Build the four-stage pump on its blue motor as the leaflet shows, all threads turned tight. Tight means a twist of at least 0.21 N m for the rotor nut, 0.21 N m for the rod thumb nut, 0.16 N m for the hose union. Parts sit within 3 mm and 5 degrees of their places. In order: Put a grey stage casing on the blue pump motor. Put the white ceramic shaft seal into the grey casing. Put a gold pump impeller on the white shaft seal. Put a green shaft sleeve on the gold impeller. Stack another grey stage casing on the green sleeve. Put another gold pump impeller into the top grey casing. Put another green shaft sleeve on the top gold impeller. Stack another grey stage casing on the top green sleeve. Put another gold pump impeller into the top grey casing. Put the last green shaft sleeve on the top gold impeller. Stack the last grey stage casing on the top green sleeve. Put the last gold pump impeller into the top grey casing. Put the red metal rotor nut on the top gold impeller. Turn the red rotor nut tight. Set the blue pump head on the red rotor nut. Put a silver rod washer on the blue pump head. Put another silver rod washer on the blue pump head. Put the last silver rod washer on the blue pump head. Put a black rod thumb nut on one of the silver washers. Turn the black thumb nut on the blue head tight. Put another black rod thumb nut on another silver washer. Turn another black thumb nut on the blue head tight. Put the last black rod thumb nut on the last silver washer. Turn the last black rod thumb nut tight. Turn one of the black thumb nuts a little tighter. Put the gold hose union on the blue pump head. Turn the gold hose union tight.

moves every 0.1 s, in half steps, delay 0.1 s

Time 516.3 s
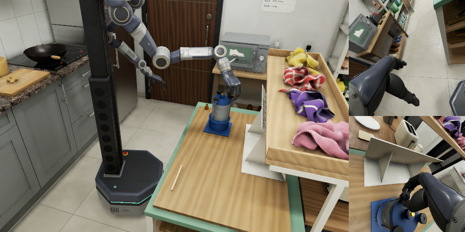C532 R579657552501600500555500417017t511531624i524561624m505565626r490543556l478541551e484614575 L471715685500600500403500474096t515512623i521394624m504394625r487393622l472396602e391610665

hold
Rt515528489i497489496
hold
R497498497t511520494i498492498m500487495
R495498496500504500500t503506499i500498500m500496499
R494498495t499499500i500501500m500501500
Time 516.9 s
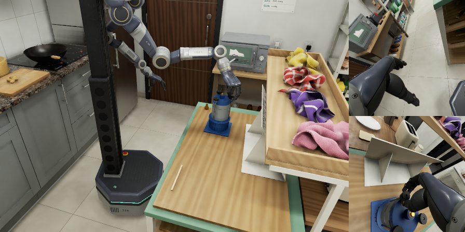C532 R579657552501600500556500417018t512530624i524561625m505565626r490543556l478541551e484614575 L471715685500600500403500474096t515512623i521394624m504394625r487393622l472396602e391611665

R494498495502500501500t499498500i500502500m500502500
R494498495502498501500t500498499i500504499m500503499
Rt501496500i500504500m500504500
Rt502494500i499507500m501504500r500499502l501498503
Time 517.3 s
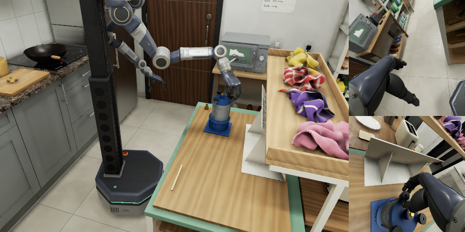C532 R578657551500600500556500417024t511527624i525565625m505568625r490543556l478541551e484614574 L471715685500600500403500474096t515512623i521394624m504394625r487393622l472396602e391610665

R497500500t503496501i499507501r500498506l501498505
Ri499504500r500498504l500499504
Rt502500500i500501500r500499506l500499502
Rr500499505l500500502
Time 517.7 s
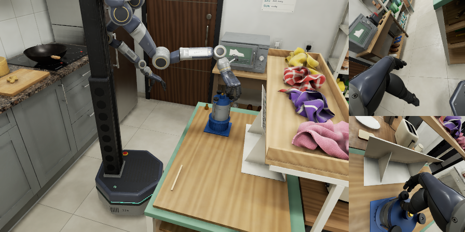C532 R578657551500600501556500417034t514522624i523571625m506571626r490541561l478540555e484614574 L471715685500600500403500474096t515512623i521394624m504394625r487393622l472396602e391611665

R498496499
R498484499
R497472500r500500501l500500502
R493462505500498500500
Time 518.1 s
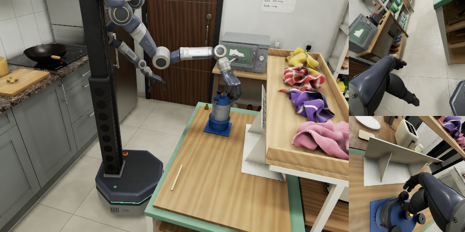C532 R578655551500600501556500417033t515523624i524571625m506571626r490540565l478539557e484614575 L471715685500600500403500474096t515512623i521394624m504394625r487393622l472396602e391611665

R490462515500494500500t500499500i500501500m500501499
R483474537500486500500l501500501
R474490561500478500500
R465498578500470500500
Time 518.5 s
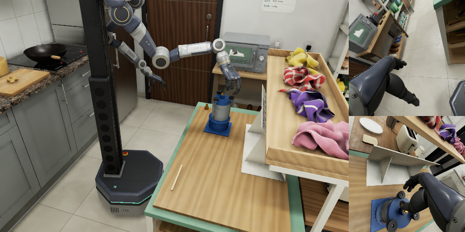C532 R576648557500600500562500422035t515522624i524572625m506572625r490540566l479539559e480616577 L471715685500600500403500474096t515512623i521394624m504394625r487393622l472396602e391611665

R462504588500466500500
R463514586500466500500
R466524580500466500500
R468538574500466500500
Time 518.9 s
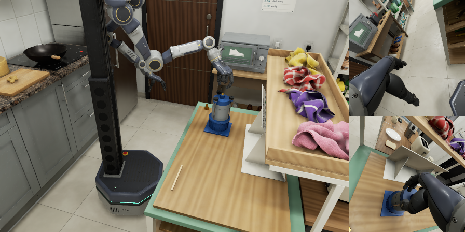C532 R569650574500600500578500437035t515522624i524572625m506572625r490540566l479539559e473620578 L471715685500600500403500474096t515512623i521394624m504394625r487393622l472396602e391611665

R470550571502464501500
R473562565502464501500
R474570561500466500500
R475576559501466498500
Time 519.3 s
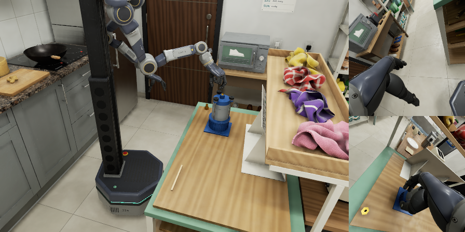C532 R563661590500600500592500460035t515522624i524572625m506572625r490540566l479539559e464624577 L471715685500600500403500474096t515512623i521394624m504394625r487393622l472396602e391611665

R475576559501466498500
R476576555500466500500
R479574548500468500500
R482570535501476498500
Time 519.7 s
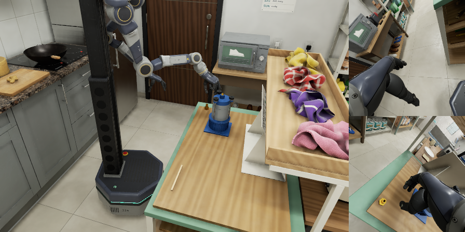C532 R557680604500600499599500489035t515522624i524572625m506572625r490540566l479539559e459627575 L471715685500600500403500474096t515512623i521394624m504394625r487393622l472396602e391611665

R488564521501486498500
R493562512
R497558507
R496546502
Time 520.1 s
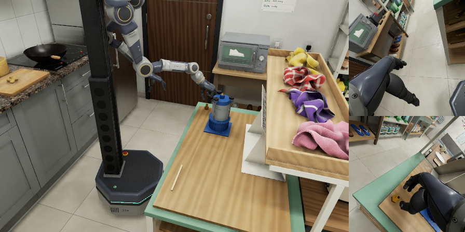C532 R555695609500600500600500498035t515522624i524572625m506572625r490540566l479539559e460626575 L471715685500600500403500474096t515512623i521394624m504394625r487393622l472396602e391611665

R498528499
R498512499
hold
hold
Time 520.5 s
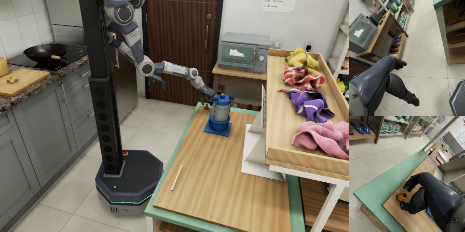C532 R555700609500600500600500498035t515522624i524572625m506572625r490540566l479539559e462626576 L471715685500600500403500474096t515512623i521394624m504394625r487393622l472396602e391611665

hold
R498500499
R498506499
R498512499
R497520497
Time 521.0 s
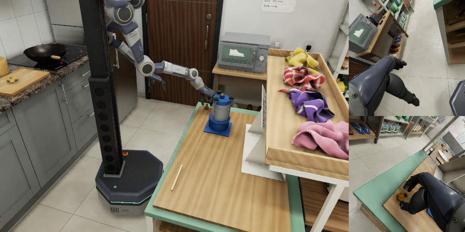C532 R555702609500600500600500498035t515522624i524572625m506572625r490540566l479539559e462625576 L471715685500600500403500474096t515512623i521394624m504394625r487393622l472396602e391611665

R498522499502500501500
R498520499
R498514499
R497508497
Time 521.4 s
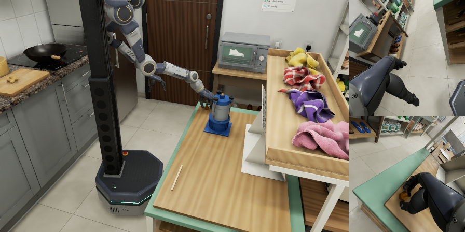C532 R555706609499600500600501497035t515522624i524572625m506572625r490540566l479539559e464624577 L471715685500600500403500474096t515512623i521394624m504394625r487393622l472396602e391611665

hold
hold
Rt500504500i500496500m500497500
R497500500m500496500
Rt500504500i500496500
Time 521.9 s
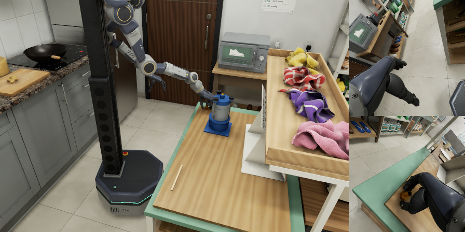C532 R555707609500600500600500498030t515524624i524569625m506570625r490540566l479539559e464624577 L471715685500600500403500474096t515512623i521394624m504394625r487393622l472396602e391611665

Rt500504500i500496500m500496500
Ri500496500m500496500
R498498499t500504500i500496500m500496500
Rt500501500i499500500m501500500
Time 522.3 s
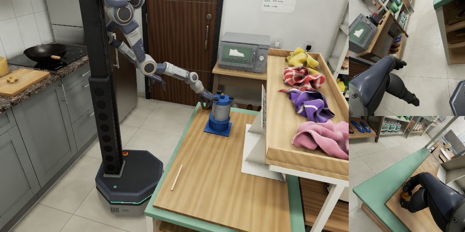C532 R555707609500600500600500498024t515527625i524565625m506566625r490540566l479539559e464624577 L471715685500600500403500474096t515512623i521394624m504394625r487393622l472396602e391611665

Rt501506498i499499499m500499499r500500499
Rt501510498i499497499m500497499r500500497l500500497
Rt501511497i500495498m500495498
Ri500494499r500500497l501500497
Rm500494498r500500497l501501498
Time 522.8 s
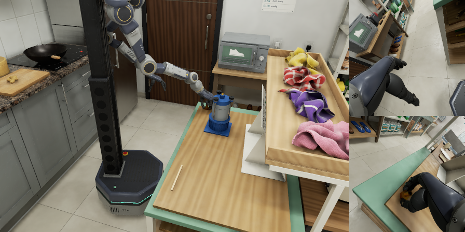C532 R555707609500600500600500498023t515529624i524566625m506566625r490540563l479539557e464624577 L471715685500600500403500474096t515512623i521394624m504394625r487393622l472396602e391611665

Rl501501498
Rr500500497l500500498
Rl500500498
Rr500501497l500500498
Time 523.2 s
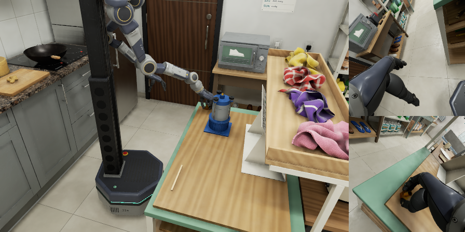C532 R555707609500600500600500498022t515528624i524565625m506566625r490540559l479540553e464624577 L471715685500600500403500474096t515512623i521394624m504394625r487393622l472396602e391611665

hold
R498496499t501510498r500501498l500501498
R498486499
R498470499r499501498
R498444496
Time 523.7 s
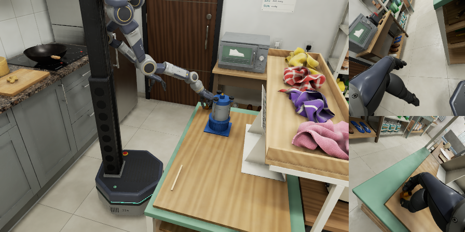C532 R555705609500600500600500498022t515528624i524565625m506566625r490541557l478541551e463625576 L471715685500600500403500474096t515512623i521394624m504394625r487393622l472396602e391611665

R500422487500498500500
R503410471500492500500
R507408454500486500500
R510412444500482500500
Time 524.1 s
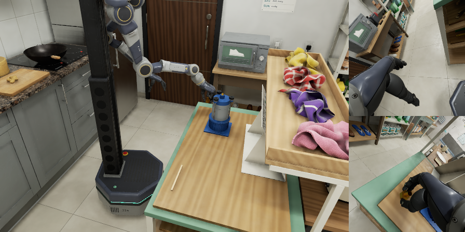C532 R556688605500600500600500502022t515528624i524565625m506566625r490542556l478541551e458627572 L471715685500600500403500474096t515512623i521394624m504394625r487393622l472396602e391611665

R513416436500482500500
R513416433500480500500
R511418432500480500500
R513418433498480499500
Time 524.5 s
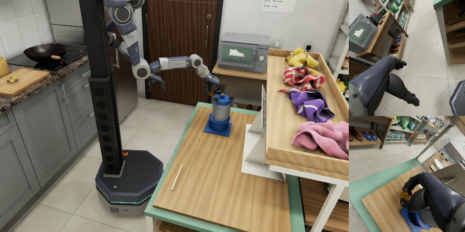C532 R559669591500600501599500516022t515528624i524565625m506566625r490542556l478541551e458628568 L471715685500600500403500474096t515512623i521394624m504394625r487393622l472396602e391611665

R512416435498480499500e531490500
R512416435500480500500
R511422432499480502500
R512436425499480502500
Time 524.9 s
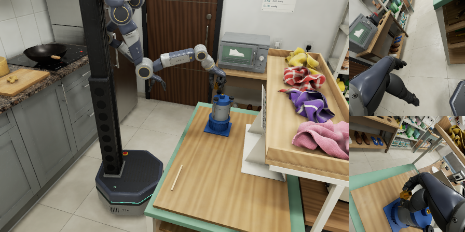C532 R562651576500600501595500531022t515528624i524565625m506566625r490542556l478541551e466625567 L471715685500600500403500474096t515512623i521394624m504394625r487393622l472396602e391611665

R515458422500482500500
R515486422500484500500
R511508429500486500500
R507520454500490500500
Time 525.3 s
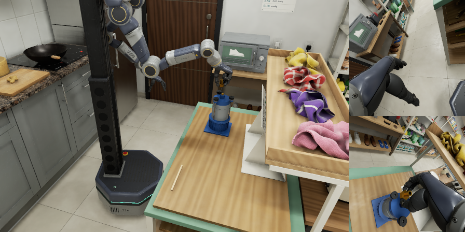C532 R565645559500600500590500543022t515528624i524565625m506566625r490542556l478541551e475621562 L471715685500600500403500474096t515512623i521394624m504394625r487393622l472396602e391611665

R501522480
R499512494
hold
R499498502498500499500
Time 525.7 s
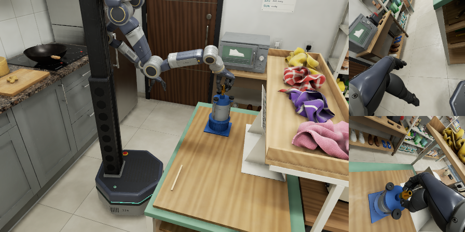C532 R566648555500600500589500546022t515528624i524565625m506566625r490542556l478541551e475621561 L471715684500600500403500474096t515512623i521394624m504394625r487393622l472396602e391610665

hold
R497500500
R499504502
R499508502
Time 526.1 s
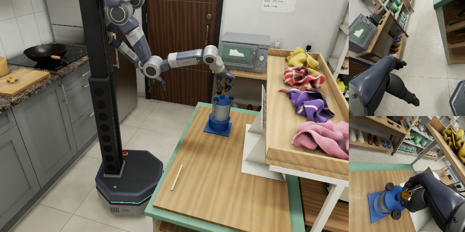C532 R566649555500600500589500546022t515528624i524565625m506566625r490542556l478541551e475621561 L471715685500600500403500474096t515512623i521394624m504394625r487393622l472396602e391610665

R497510503
R499510502
R497510500
R497510500
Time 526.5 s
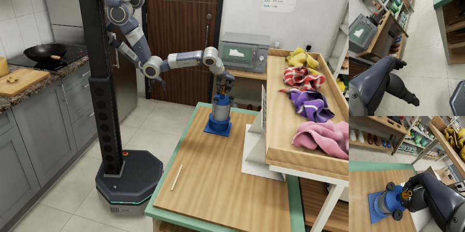C532 R566651555500600500589500546022t515528624i524565625m506566625r490542556l478541551e474622561 L471715685500600500403500474096t515512623i521394624m504394625r487393622l472396602e391610665

hold
Rt500511497m500496499r500501500l500501500
R498504499
hold
R498504499500504500500t500513497i499495499m499495499
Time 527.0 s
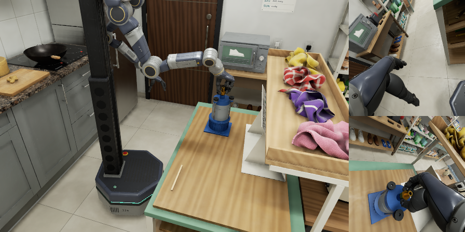C532 R566652555500600500589500546022t515528624i524564625m506565625r490542556l478542551e474622561 L471715685500600500403500474096t515512623i521394624m504394625r487393622l472396602e391611665

R500504500500520500500t501516495i499494498m499494498
R500504500500542500500t501517495m499493498
R498504499502570501500
R498504499502590501500
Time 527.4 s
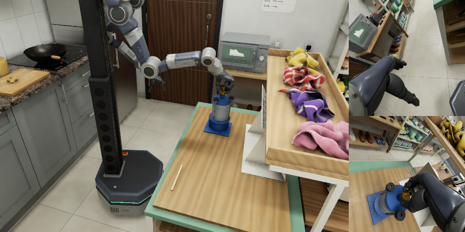C532 R566652555500600500597500525021t515528624i524564625m506565625r490543556l478542551e470624564 L471715685500600500403500474096t515512623i521394624m504394625r487393622l472396602e391611665

R498504499500598500500
R498504499500600500500
R498504499500600500500
R498504499499600502500
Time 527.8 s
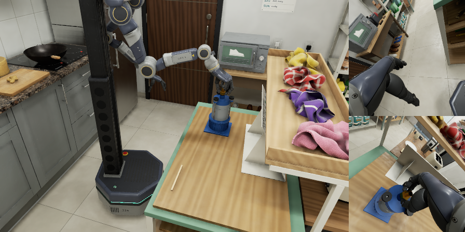C532 R566652555500600501593500463021t514528624i524564625m505565625r490543556l478542551e467624569 L471715685500600500403500474096t515512623i521394624m504394625r487393622l472396602e391611665

R498504499499600502500
R498504499499596502500
R497502500500580500500
R496502499500554500500t502512497i499496499m500495498
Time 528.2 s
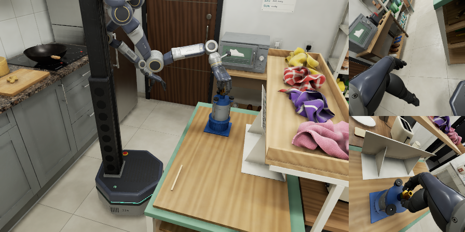C532 R567652555500600500544500410021t514529624i524564625m505565625r490543556l478542551e477618577 L471715685500600500403500474096t515512623i521394624m504394625r487393622l472396602e391611665

R496504499500508500500t501504499i500498499m500498499
R497504497500464500500t500499500i500501500m500501500
R496504499500426500500t500498500i500502500m500502500
R497502497500402500500t499497500i500503500m500503500
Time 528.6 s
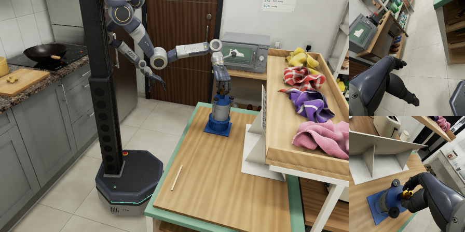C532 R567652556500600500542500409024t515527624i524565625m505567625r490543556l478542551e476619576 L471715685500600500403500474096t515512623i521394624m504394625r487393622l472396602e391610665

R497500497500396500500
R498498499500396500500m500501500
R498496499500396500500
R498496499501396498500t500499500i500501500r500499504l500500503e496506445
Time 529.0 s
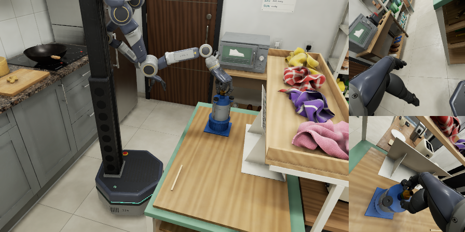C532 R566653555499600500590501456028t514525624i524568625m505569625r490543556l478542551e468624570 L471715685500600500403500474096t515512623i521394624m504394625r487393622l472396602e391610665

R498498499501396498500m501501500l501498505
R497500497501396498500r500499503
R499498502501394498500i500501501r500500502l500499502
R497498500501394498500t501501501m500499501r500499506l500499504
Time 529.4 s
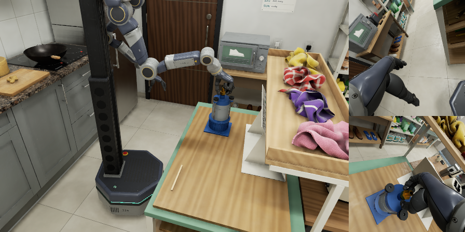C532 R566653555499600499591501541030t514524624i524568625m506570625r490541560l478540555e474622558 L471715685500600500403500474096t515512623i521394624m504394625r487393622l472396602e391611665

R498496499501408498500t501504500i500496500m500496500
R498494499501430498500i499494500m500496500l501499503
R497496500503474500500t500505500m500495500
R497498500500524500500t500499500i499500500m500496500
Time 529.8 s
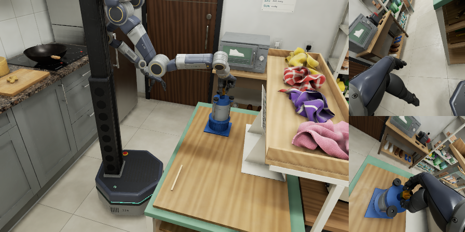C532 R567653555500600500552500586025t515526624i524566626m506566625r490540566l479539559e484615552 L471715684500600500403500474096t515512623i521394624m504394625r487393622l472396602e391610665

R497498500500564500500t500501500i500498500m500499500
R497500500500592500500t501508498i500495499m500498499r500500499l500500499
R497500500500604500500t502515497i499491498m500495498r500500497l500500497
R497498500500604500500t503518495i499490497m500493497l501500497
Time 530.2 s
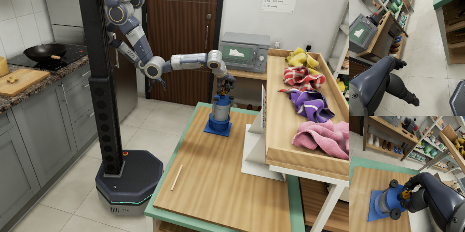C532 R566653555500600500588500548023t514527624i524565626m506565625r490540565l479539559e472623558 L471715685500600500403500474096t515512623i521394624m504394625r487393622l472396602e391610665

R499498502500604500500r500500497e463518542
R499498502498604499500t504517495i498489497m499491497r500500497l501501498e481506555
R499498502498602499500l501501498
R499498502498602499500r500500497l500500498
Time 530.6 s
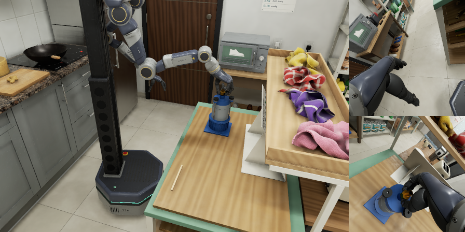C532 R566653555500600501596500472021t514528624i524565626m506564625r490540562l479540556e467625568 L471715684500600500403500474096t515512623i521394624m504394625r487393622l472396602e391611665

R499498502499604502500l500500498
R499498502499608502500m500493497r500501497l500500498
R499498502499598502500
R499498502499578502500r500501498l500501498
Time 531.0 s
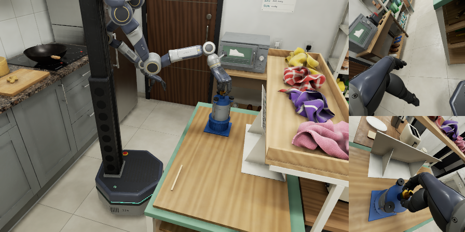C532 R566653555500600501548500412021t514528624i524564626m506564625r490541559l479540553e478618576 L471715685500600500403500474096t515512623i521394624m504394625r487393622l472396602e391611665

R499496502499540502500t502510498i499494499m500496499r500500499l500500499
R497496500500492500500t500501500i500499500m500499500r500499501l500500501
R497498500500448500500t500499500i500501500m500501500
R499498502500414500500t500498500i500503500m500503500r500500501
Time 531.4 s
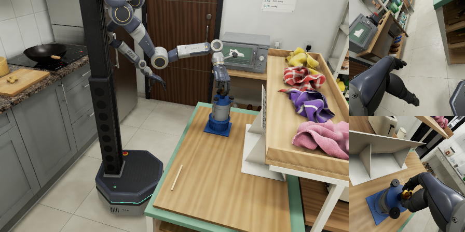C532 R566653555500600500534500406023t514527625i524565626m506564626r490540558l478540553e477618576 L471715685500600500403500474096t515512623i521394624m504394625r487393622l472396602e391610665

R499500502500398500500t500497500i500504500m500504500
R498500499500396500500t500496500m500503500
R498498499500396500500t500498500
R498498499500396500500i500502500m500501500r500500502l500500502e486510450
